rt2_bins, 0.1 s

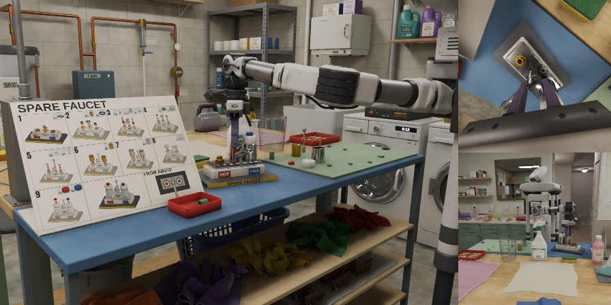R 679 390 989, 0 0 -100, 80 -59 0, 32. Base. Camera -339 1082 1208, 82 -54 -21, -55 -84 1

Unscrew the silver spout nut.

0 128 128 128 128 128 103 181 128 128 128
